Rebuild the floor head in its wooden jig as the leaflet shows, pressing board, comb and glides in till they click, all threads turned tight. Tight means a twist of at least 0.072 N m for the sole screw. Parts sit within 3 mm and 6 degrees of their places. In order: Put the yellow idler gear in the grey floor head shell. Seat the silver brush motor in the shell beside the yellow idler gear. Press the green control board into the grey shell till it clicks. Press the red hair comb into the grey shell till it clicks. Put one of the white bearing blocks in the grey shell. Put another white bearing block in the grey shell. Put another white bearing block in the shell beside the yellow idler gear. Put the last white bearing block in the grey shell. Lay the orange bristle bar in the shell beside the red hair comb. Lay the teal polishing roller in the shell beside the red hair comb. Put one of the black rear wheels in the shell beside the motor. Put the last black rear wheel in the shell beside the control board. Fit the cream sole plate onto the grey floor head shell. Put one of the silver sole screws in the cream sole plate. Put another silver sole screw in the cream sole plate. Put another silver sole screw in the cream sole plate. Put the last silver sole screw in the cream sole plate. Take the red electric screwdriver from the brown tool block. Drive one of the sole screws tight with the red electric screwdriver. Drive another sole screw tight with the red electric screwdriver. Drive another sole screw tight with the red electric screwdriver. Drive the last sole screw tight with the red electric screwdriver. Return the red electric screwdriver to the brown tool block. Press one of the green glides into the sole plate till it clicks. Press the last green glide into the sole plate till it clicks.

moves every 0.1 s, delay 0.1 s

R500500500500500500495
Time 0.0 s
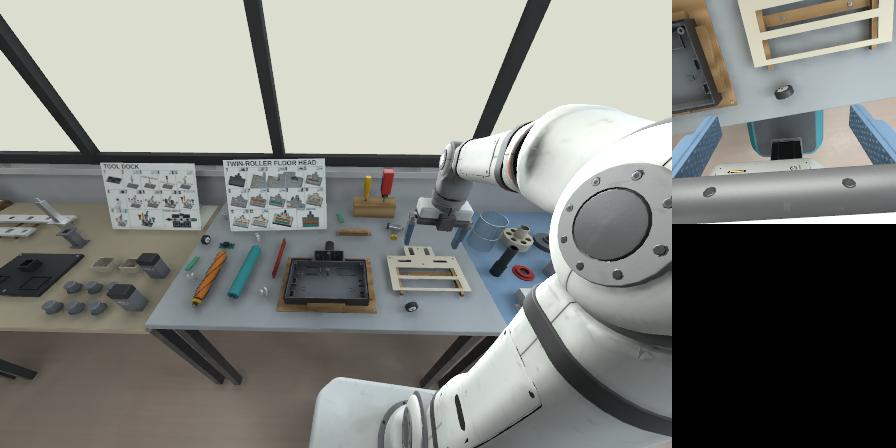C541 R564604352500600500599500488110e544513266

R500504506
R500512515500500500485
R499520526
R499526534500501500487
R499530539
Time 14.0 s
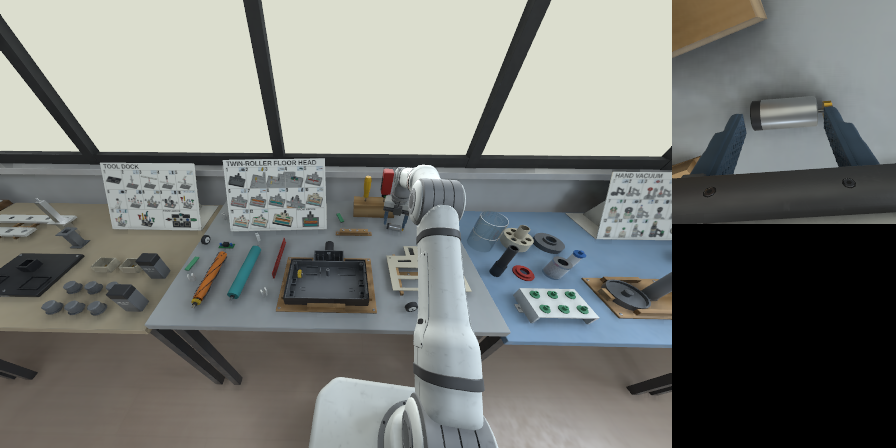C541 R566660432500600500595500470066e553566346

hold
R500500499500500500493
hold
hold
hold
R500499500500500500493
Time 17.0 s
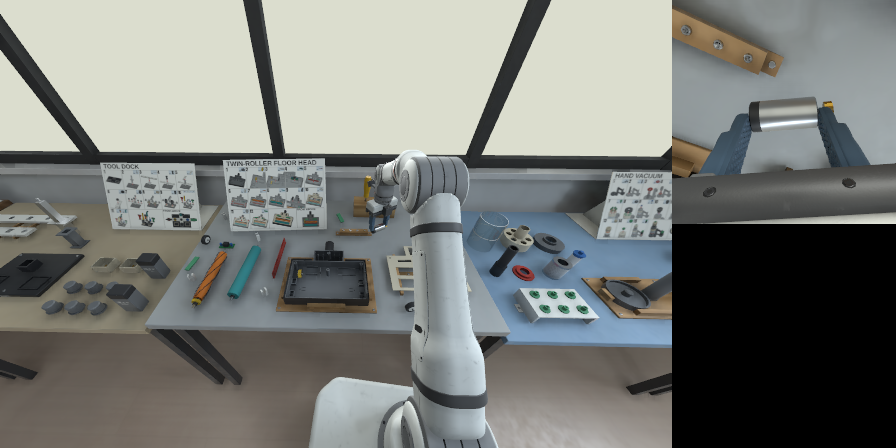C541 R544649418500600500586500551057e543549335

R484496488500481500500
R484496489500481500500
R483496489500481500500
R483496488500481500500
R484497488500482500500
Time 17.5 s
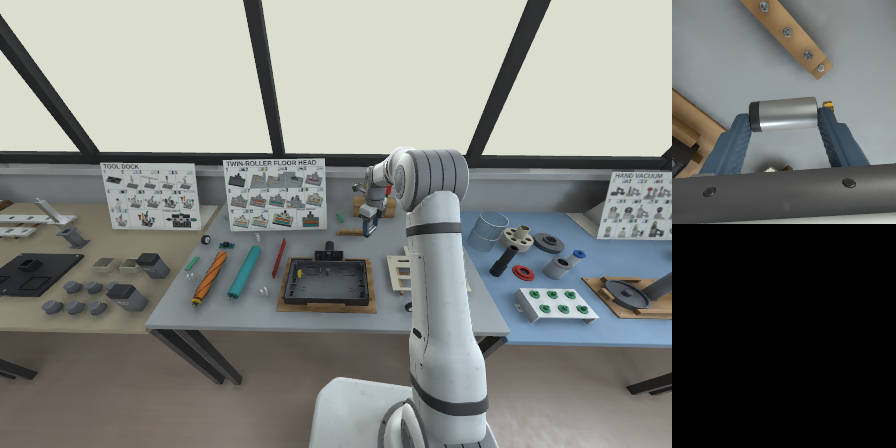C541 R535647412500600500562500578057e539544330

R484497488500482500500
R483496489500481500500
R484496489500481500500
R484497489500481500500
R484496488500481500500
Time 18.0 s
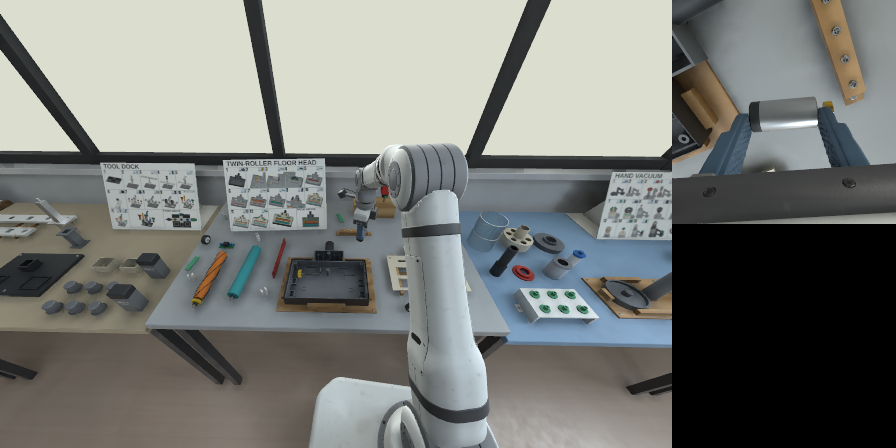C541 R527646406500600500532500595057e535540326

R483496488500481500500
R483496488499481500500
R484497489499481501500
R484497489500481501500
R484497489500482500500
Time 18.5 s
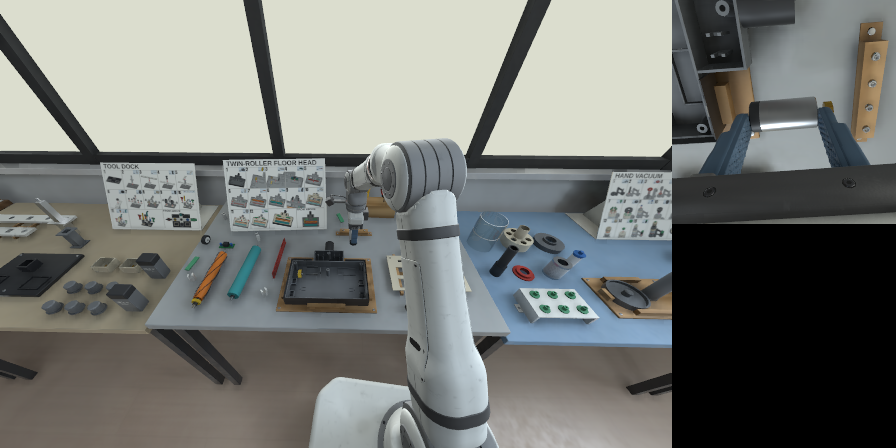C541 R518644400500600499497501600057e531537322

R483496489500482500500
R484496488500481500500
R484496488500481500500
R484496489500481500500
R484497489500481500500
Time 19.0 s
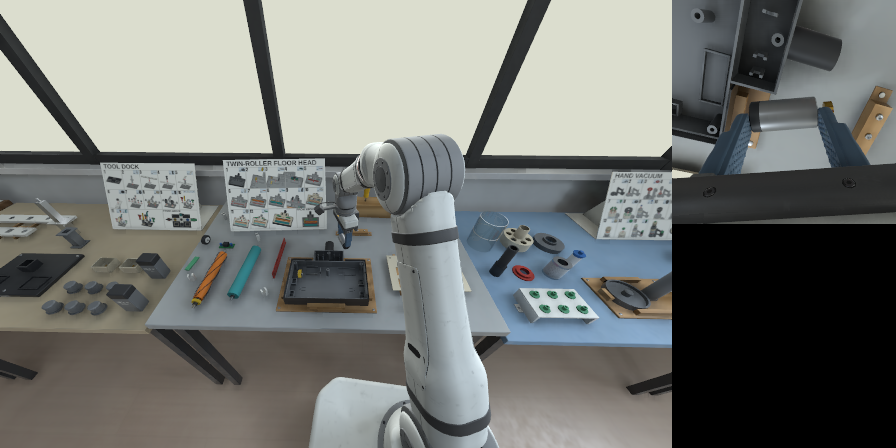C541 R509643394500600500462500593057e527534318

R484496488500481500500
R483496488500481500500
R483497489500481500500
R484497489500482500500
R484496489500481501500
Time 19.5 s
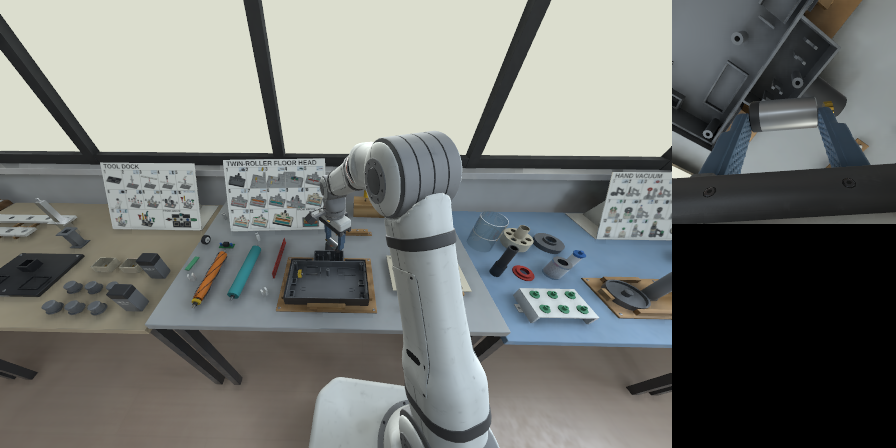C541 R500641388500600500432500574057e524532313

R484496489500481501500
R483497489500481500500
R483497489500481500500
R484496488500481500500
R484496488500482500500
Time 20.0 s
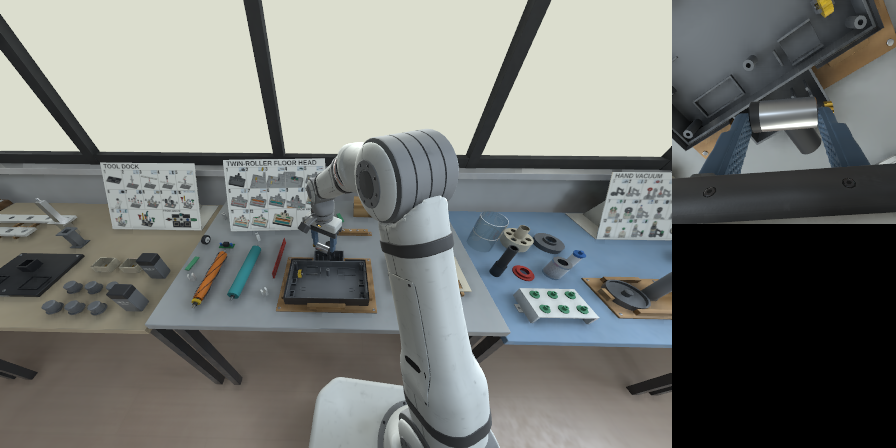C541 R491640382500600500411500545057e521530310

R484498489500482500500
R484502489500481500500
R484506489500481500500
R485514490500483500500
R488520491500486500500
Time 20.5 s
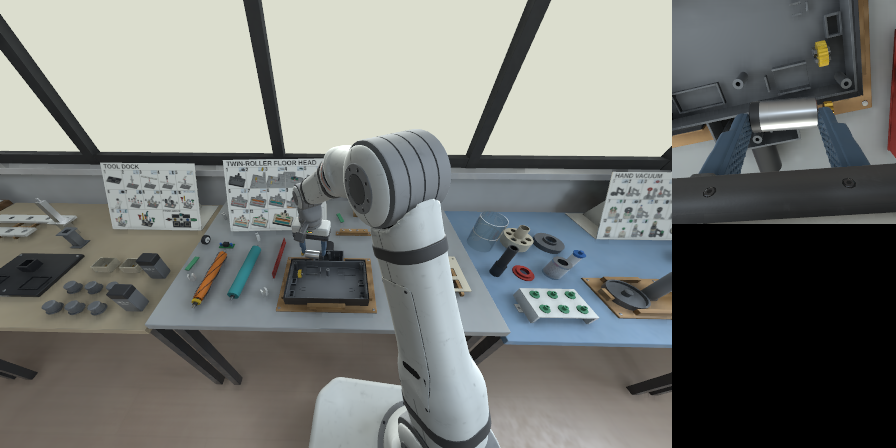C541 R482641376500600500401500512057e517529307

R493522495500492500500
R498518498
R500511499
R500503500500500501500
hold
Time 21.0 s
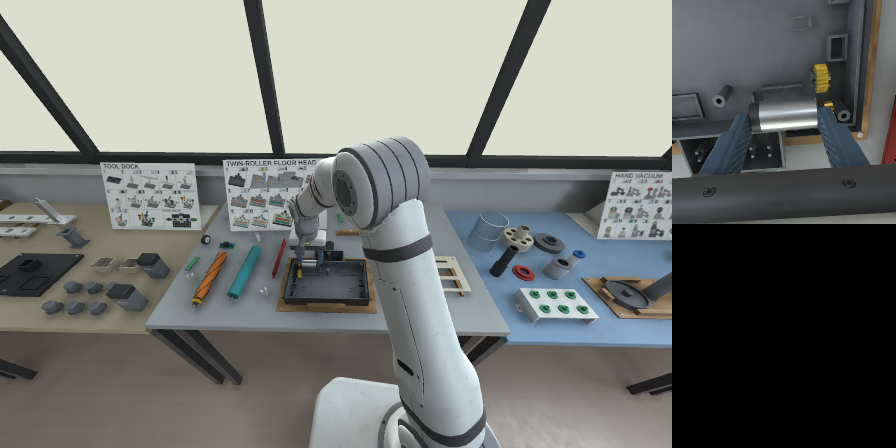C541 R480650374500600500400500502057e514532310

R500499500500500500500
hold
hold
R500505500
R501511501500499500500
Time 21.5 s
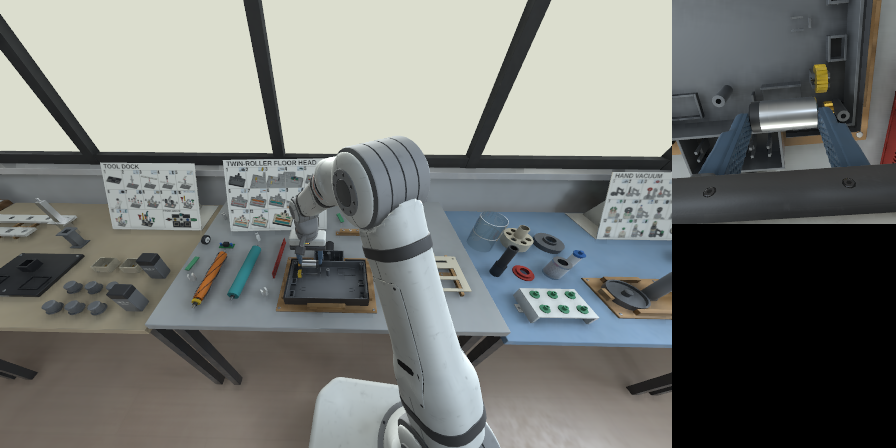C541 R480650374500600500400500502057e514532310

R501513500
R501511500
R500509500
R500508500
R500505500
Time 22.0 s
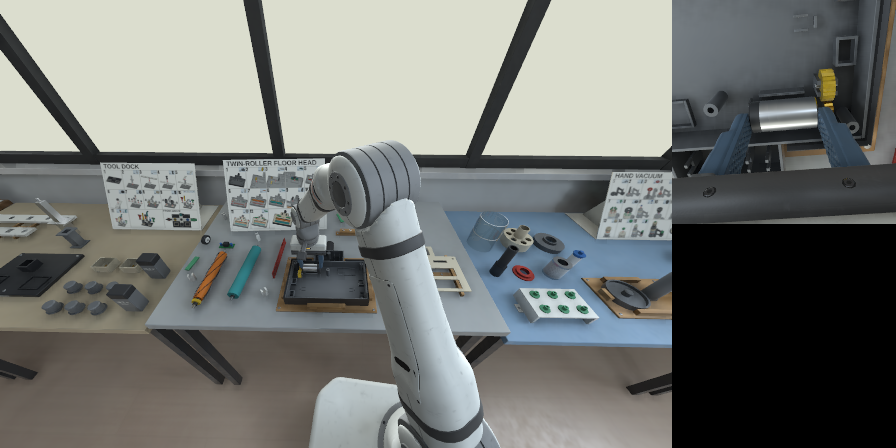C541 R480656375500600500400500501057e512535313

hold
hold
R500500499500500500510
R500500499500500500506
hold
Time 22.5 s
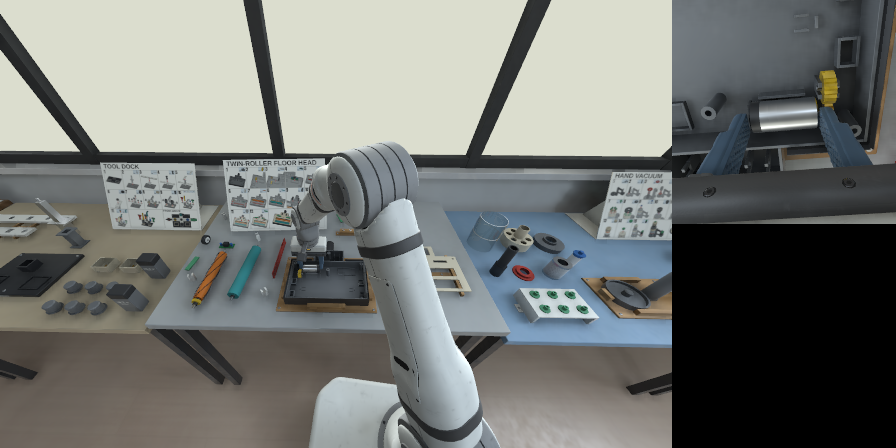C541 R480657374500600500400500501064e512535313

hold
hold
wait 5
R500497500
R500491500e500491500
R500482500e500483501
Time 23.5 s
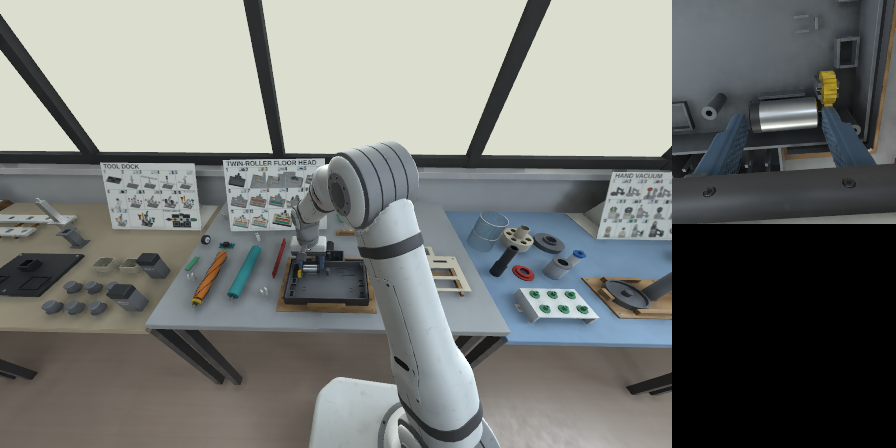C541 R480656374500600500400500501063e512535313

R500476500e500478500
R500475500e501478499
R500476500e500478499
R500482500e499480502
R500490500e498487503
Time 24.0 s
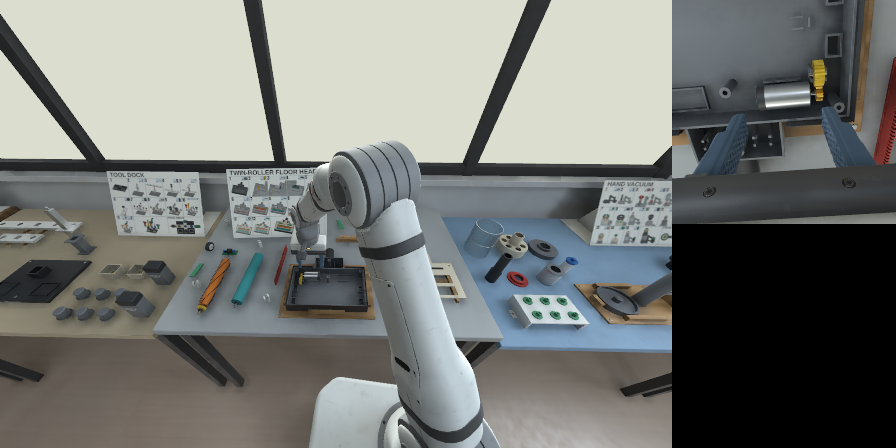C541 R480655375500600500400500501063e512536313

hold
hold
hold
hold
hold
B500500504
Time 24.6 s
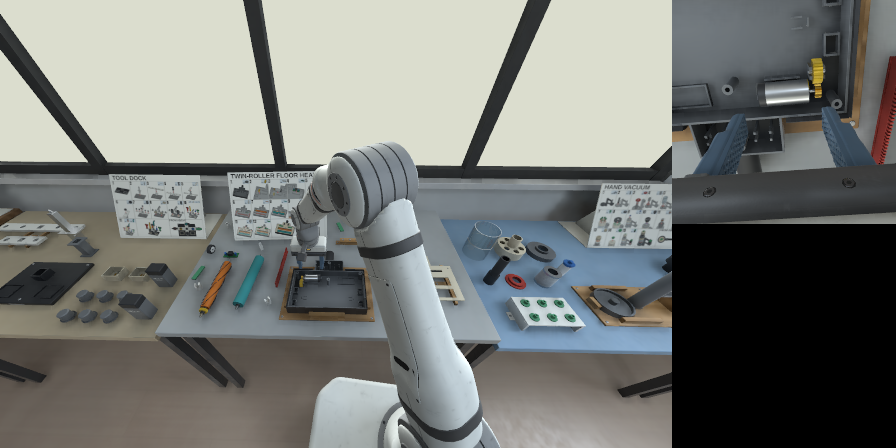C541 R480657375500600500400500501063e512535313

B498500512
B497500526
R499499498 B496500542
B495501556
R499501500 B493501569
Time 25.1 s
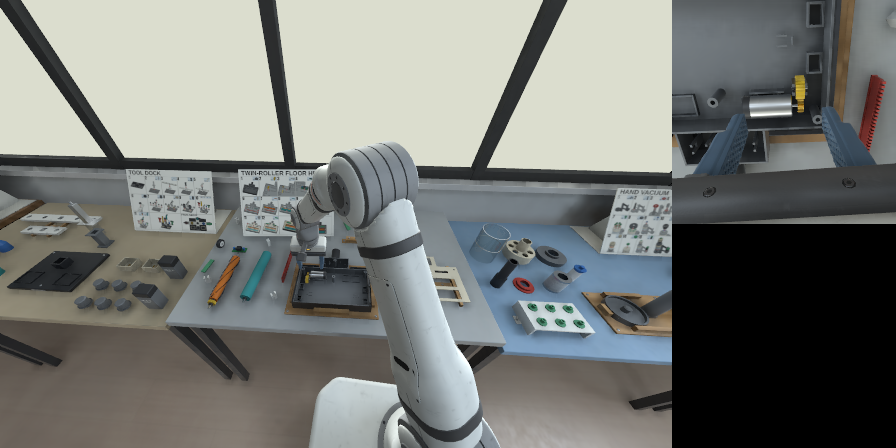C541 R480657374500600500400500501063e513535314

R499500499 B493502582
B492503593
R499499500 B493504604
R499500500 B493504613
B493505618
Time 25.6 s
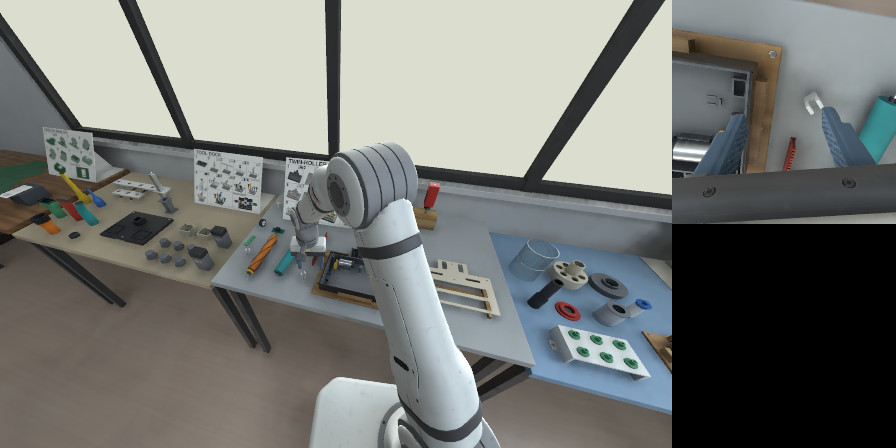C541 R480657374500600500400500501063e514535314

B494508616
B492508612
B491508608
B493513601
B494514590
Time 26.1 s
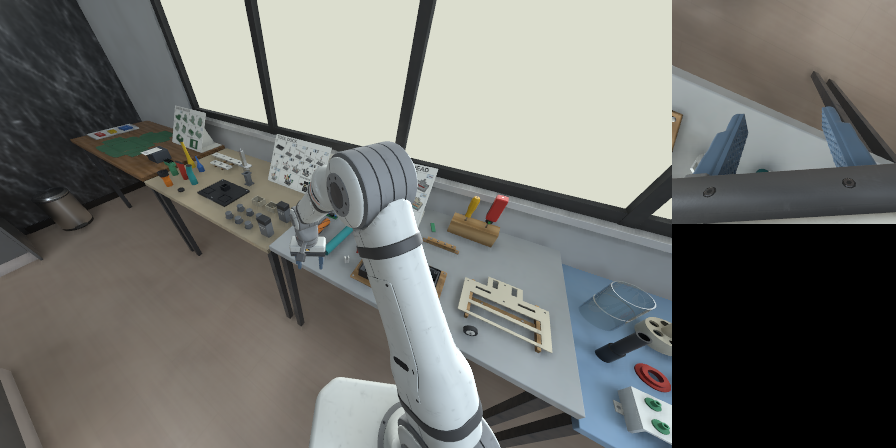C541 R479656375500600500400500501063e513536315

B492512579
B495514571
B497517558
R499503503 B499516545
B502516532
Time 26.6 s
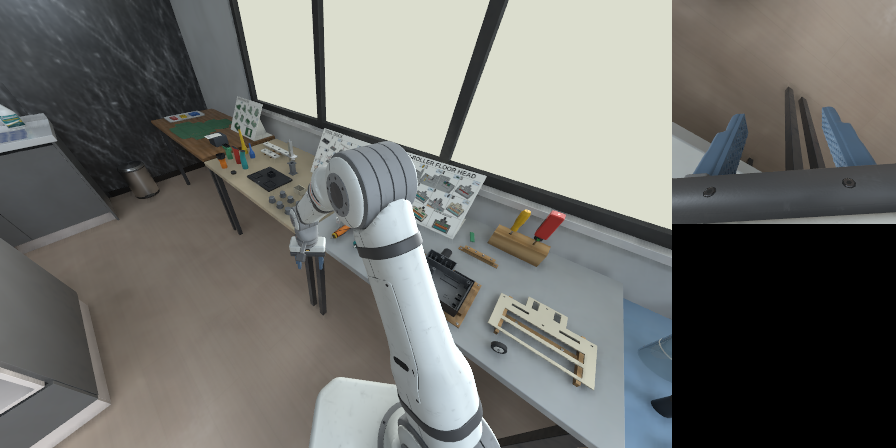C541 R480657374500600500400500501063e513535313

R501499500 B507517519
B511517512
R502500500 B517517509
B523517507
B528517509
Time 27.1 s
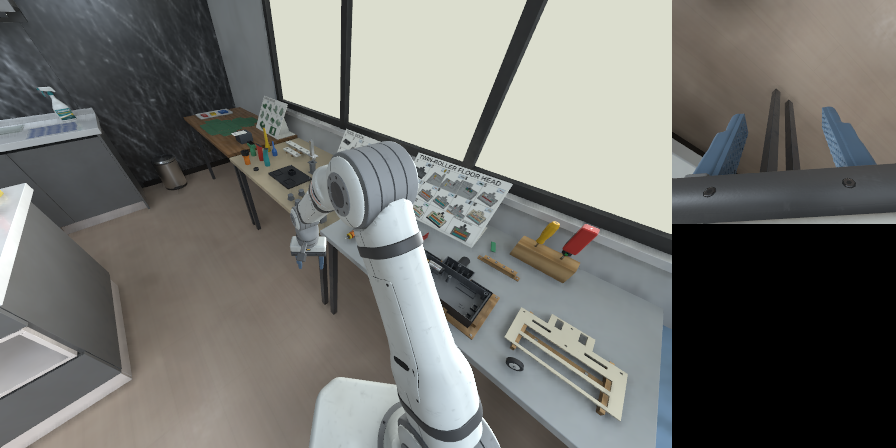C541 R480657375500600500400500501063e512535313

B533516514
B538517520
R499501501 B543517526
B548517531
B551518536
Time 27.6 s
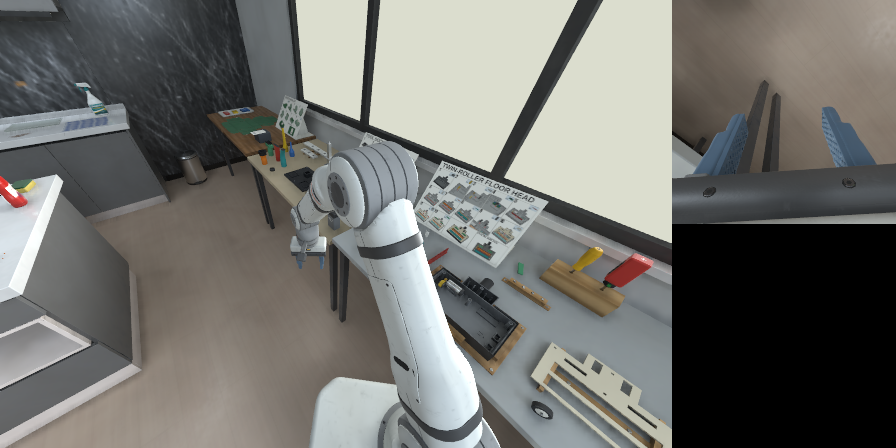C541 R480657375500600500400500501063e512535311

B553518539
R500500500 B554518542
B556519543
B555520544
B554521543
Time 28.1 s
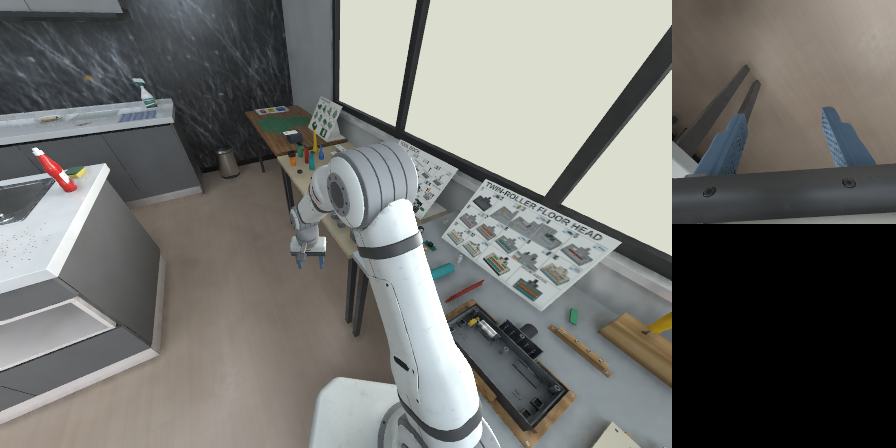C541 R480657375500600500400500501063e512535311

B553522542
B550523540
B546524537
B542525532
B537526526
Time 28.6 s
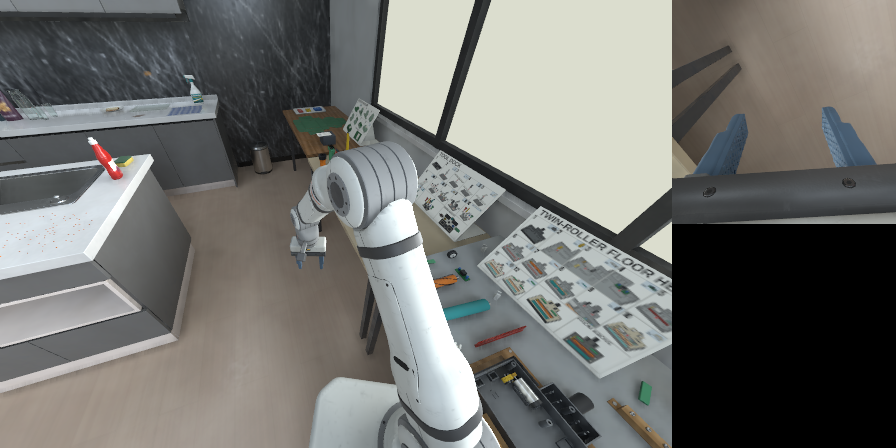C541 R480657375500600500400500501063e512535311

B532527521
B525528515
B519528507
B512529499
B505530493
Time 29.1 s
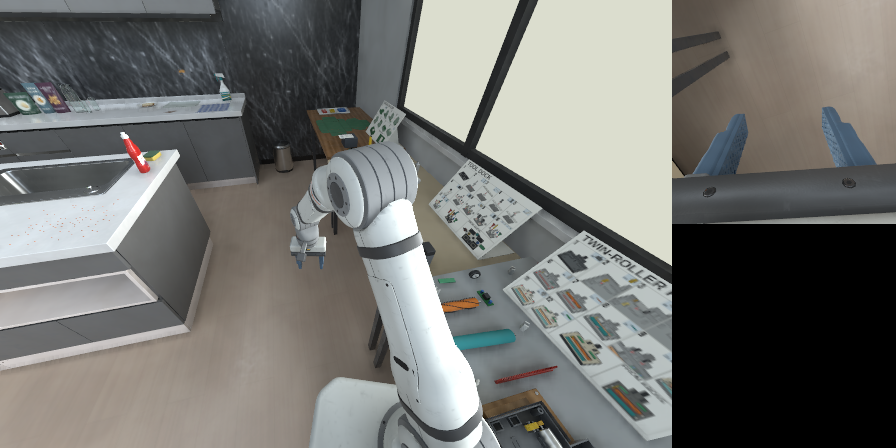C541 R480657375500600500400500501063e512535313

hold
R501499499
hold
hold
hold
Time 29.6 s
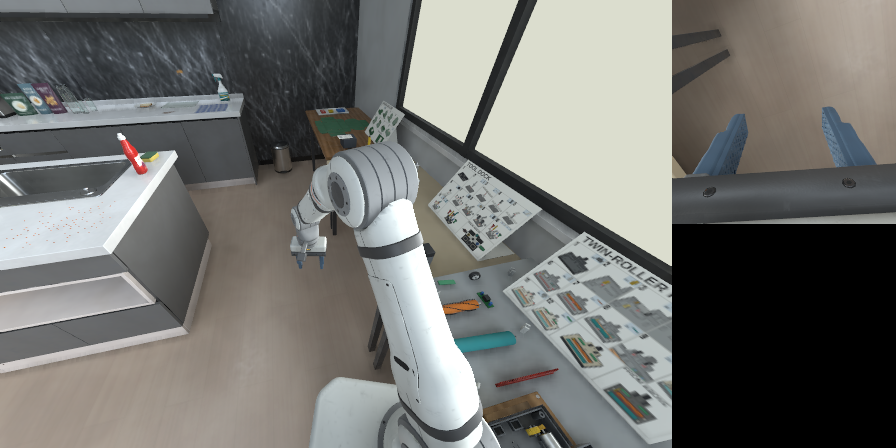C541 R480657374500600500400500501063e512535313

hold
hold
hold
R507500496500505500500 B500500500
R516501492500510500497
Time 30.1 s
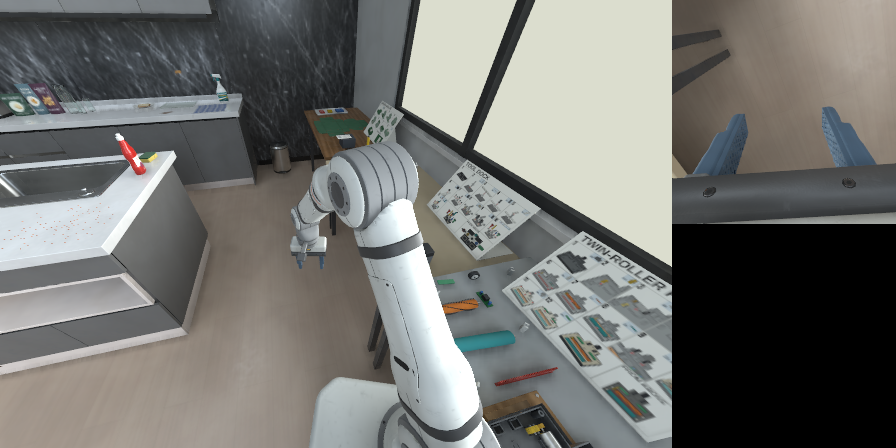C541 R480657374500600500400500502063e512535313

R524502490500514500500
R526501485500516500500
R527500484500518500500
R529502486500518500497
R529502485500518500500
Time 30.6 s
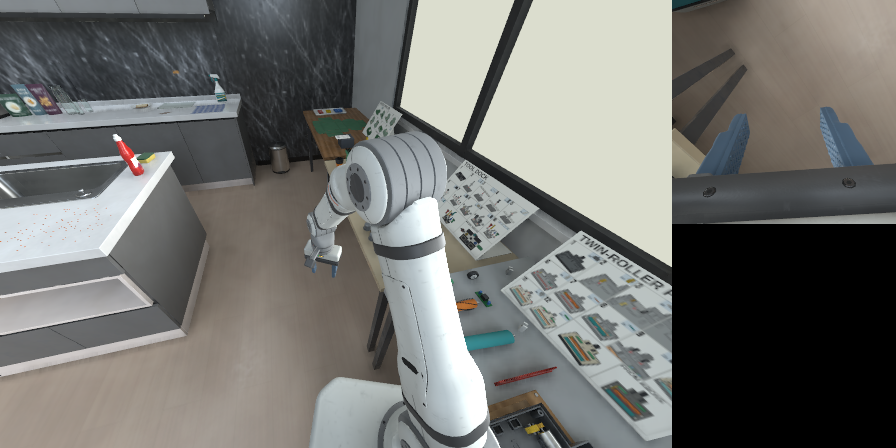C541 R493658368499600500405499530057e518531310

R529501484500519500500
R530501485500519499500
R530502486499518499497
R530502486499518500500
R530502486500519500500
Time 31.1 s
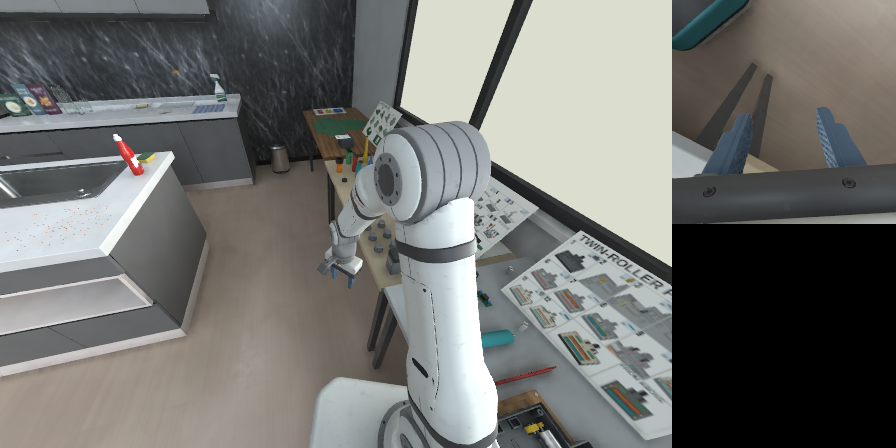C541 R509659360500600500421500561054e526527305

R531502487500519500500
R531501488500518499497
R532501490500518499500
R532502491500519500500
R532502493500519500500
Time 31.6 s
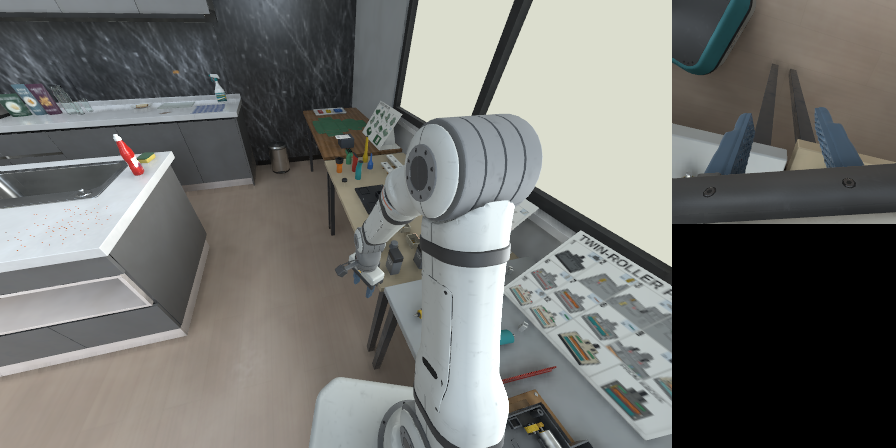C541 R526660353500600500446500584051e533524302

R533502495500518499496
R534502496500518499500
R535502497500518500500
R535502499500519500500
R535502501499519500497
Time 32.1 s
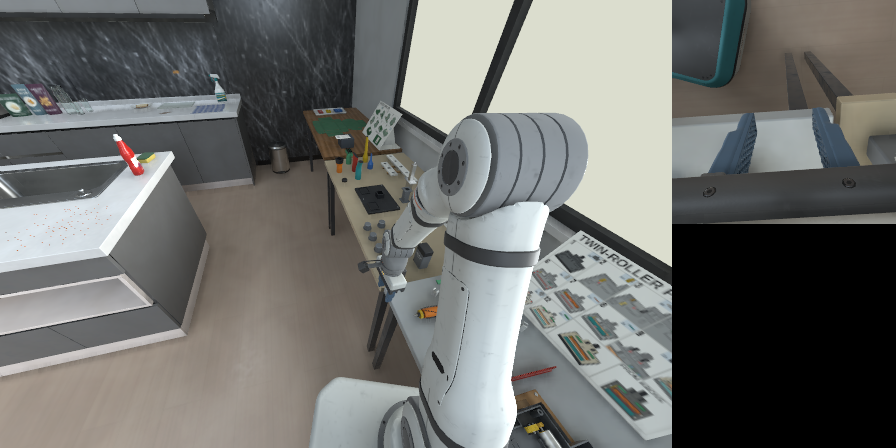C541 R544661351499600500478499598047e542523301

R536502503499518499500
R537502504500518499500
R537502504500519500500
R537501504500519500496
R537502504500518499500
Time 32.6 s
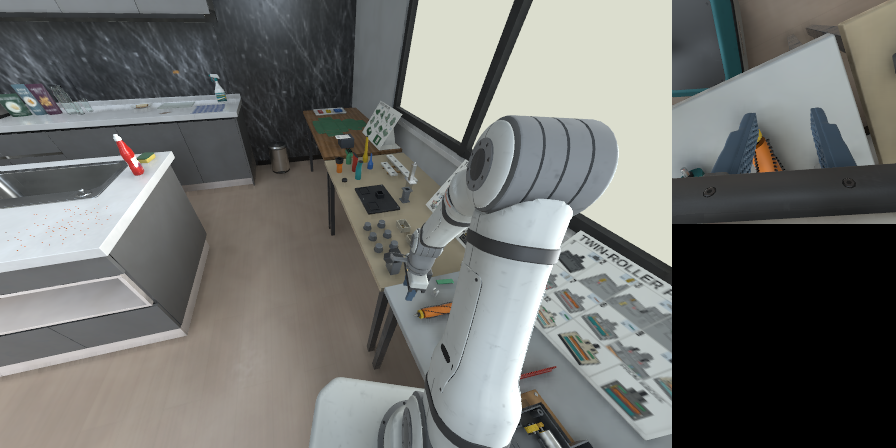C541 R563662352499600500513500599041e551524303

R536502504500518499500
R536502504500519499500
R537502504500519500497
R537502504500519500500
R537502504500518499500
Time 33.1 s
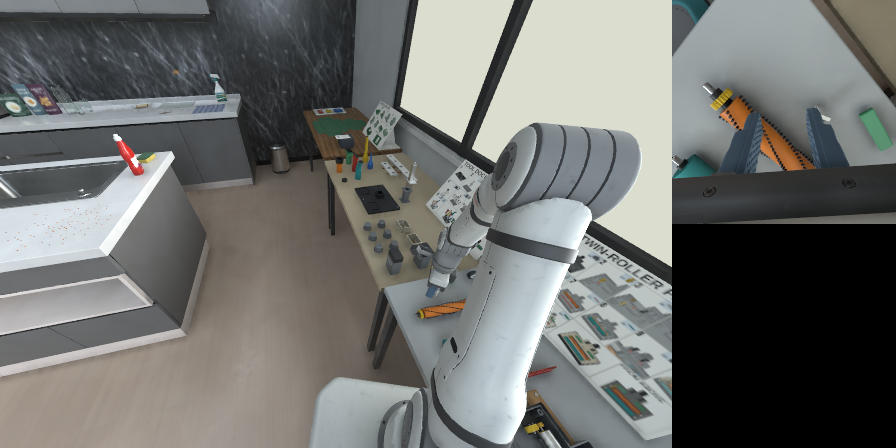C541 R583663354499600500546500589037e561527306

R537502504500518499500
R537502504500519500496
R537502504500519500500
R537502504500518499500
R537502504500518499500
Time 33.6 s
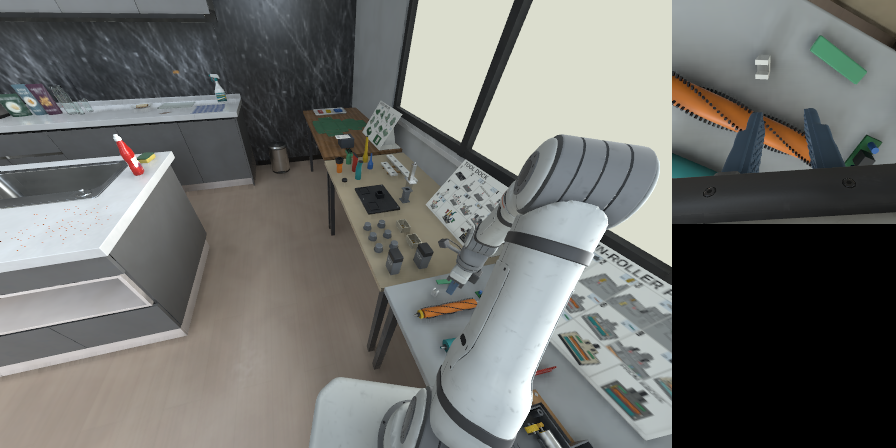C541 R603664356499600500574500568033e572531308

R537502504500519500496
R536502504500519500500
R536502504500518500500
R533505503500516499500
R528508503500514499500
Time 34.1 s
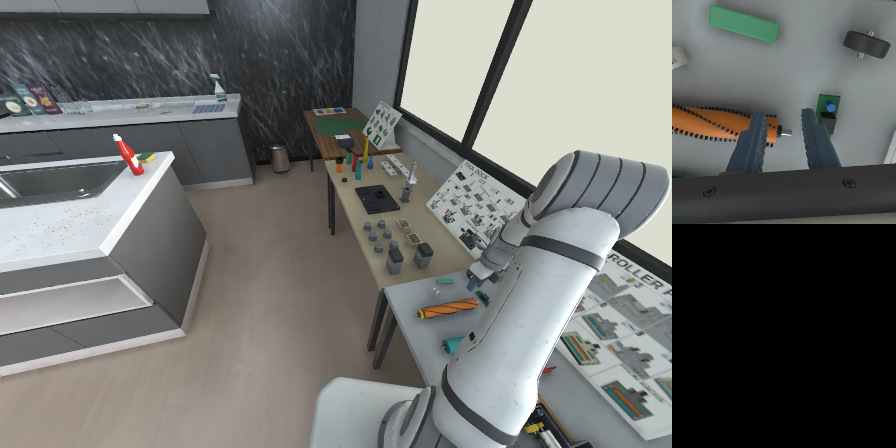C541 R623666358499600500592501539029e582537310

R519511502500510500500
R511513501500506500500
R506509500
R502503500500501499500
hold
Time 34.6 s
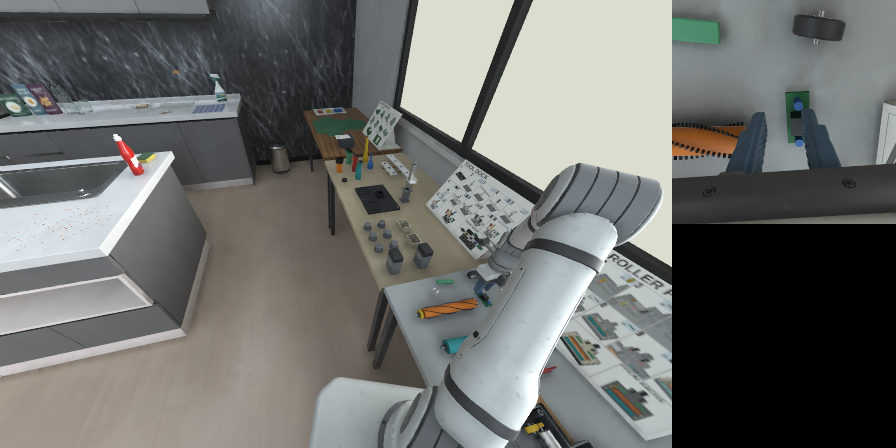C541 R630671359500600500596500527029e589543312

hold
hold
R507500494500501500500
R513502490500503500500
R512509491
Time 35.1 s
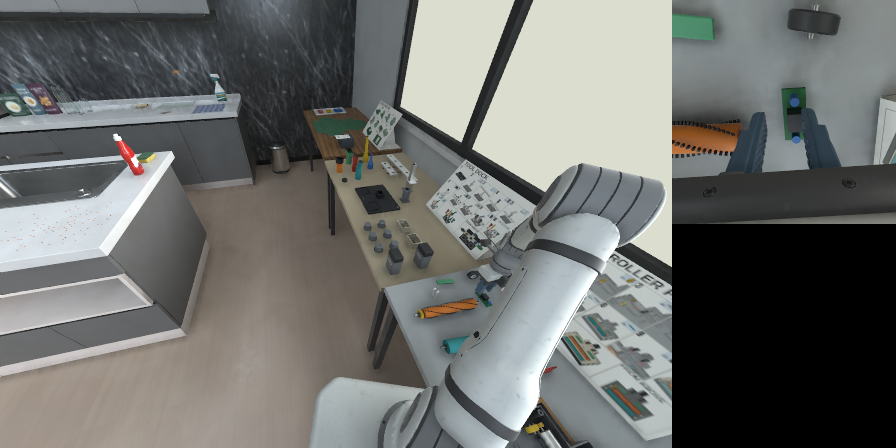C541 R632671357500600500597500525029e589543312

R506517496
R502517499
R501512500
hold
hold
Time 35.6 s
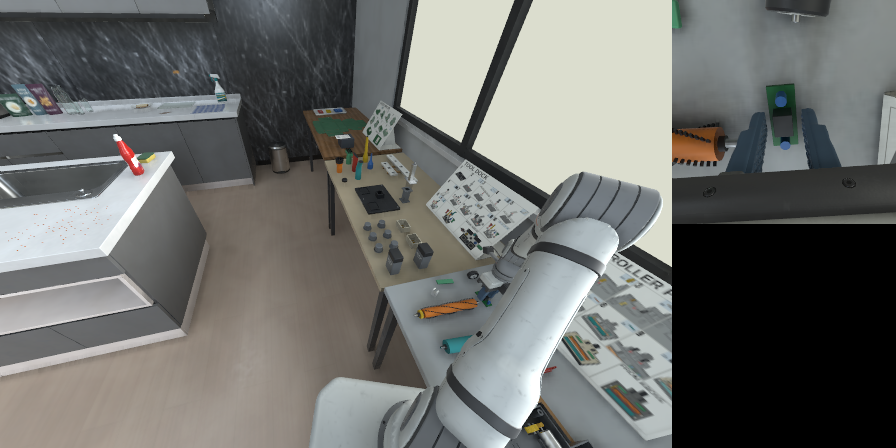C541 R634678356500600500597500524029e593547313

R500500500
R500500499501500500471
hold
hold
hold
hold
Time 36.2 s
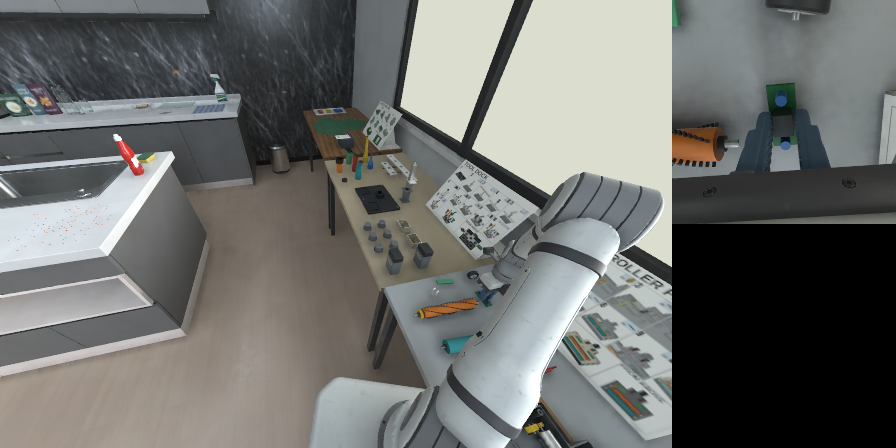C541 R634678355500600500597500524015e593547313

hold
hold
hold
R500487498
R500474492
R500470476
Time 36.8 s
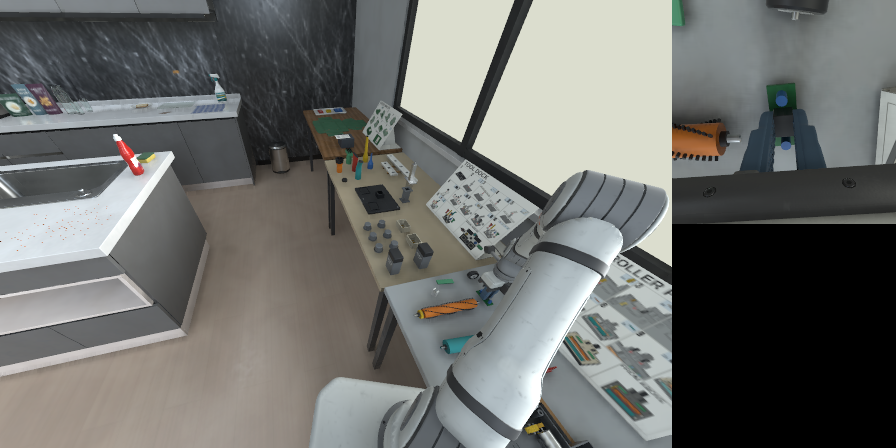C541 R634674355500600501597500524015e592545312

R500475461499500500500
R500483451499500499500
R500490447
R500494445500500499500
R501495444499499499500
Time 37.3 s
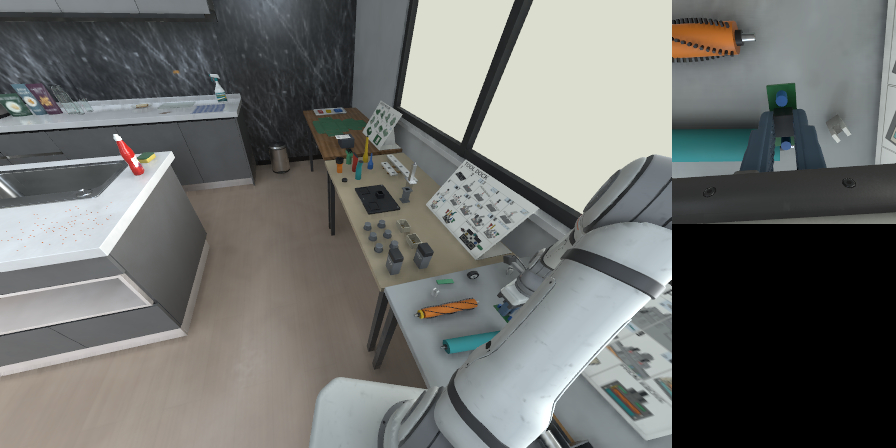C541 R634664332501600501597499524015e588533297

R500495444499499499500
R501495445499500498500
R501496445
R500496445499499499500
R500495445499499499500
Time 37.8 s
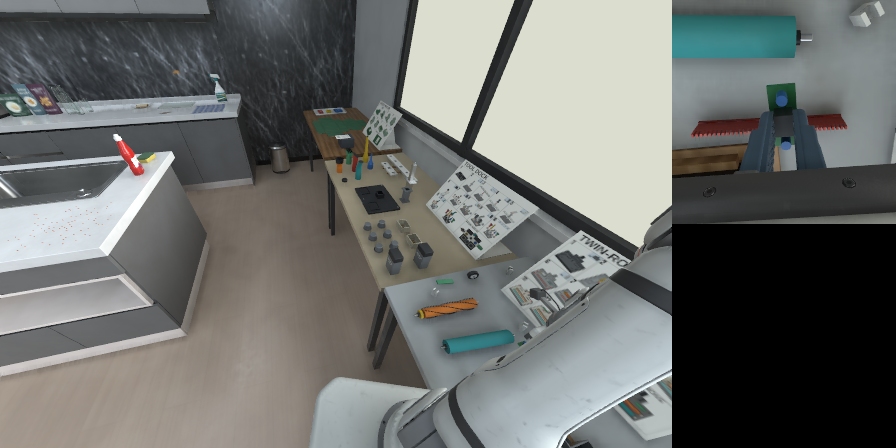C541 R634662302504600500597496524015e586526281

R501495445
R501495445499500499500
R501495445499500498500
R501495445
R501495445499500499500
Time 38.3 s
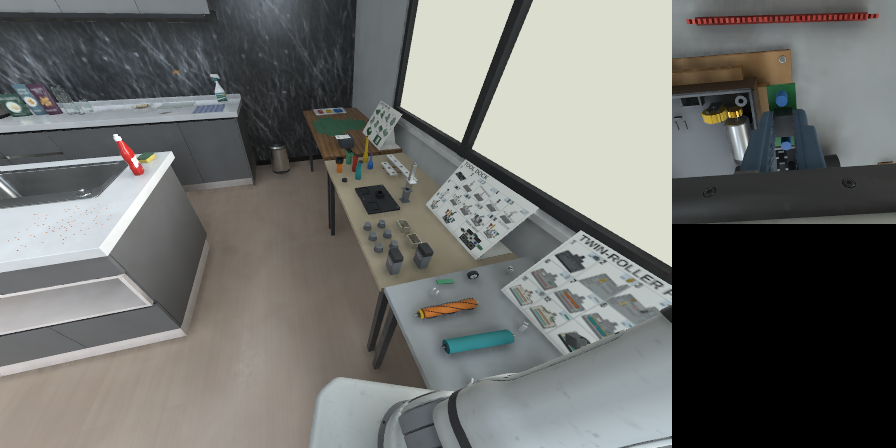C541 R634659273506600500597494525015e583522266

R502495445499499499500
R501495444499499499500
R501495444499500499500
R502497446499500498500
R502505453
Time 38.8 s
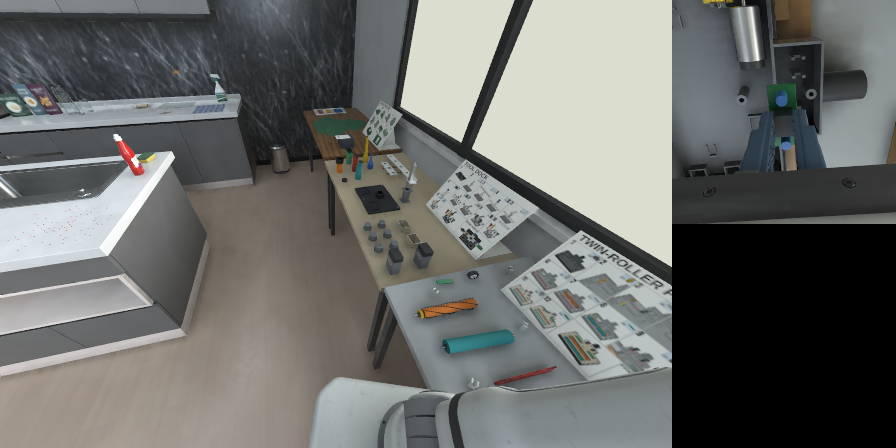C541 R634657244508600500596492526015e579520253

R501513462
R501518477
R501517490
R501510497
R501504499
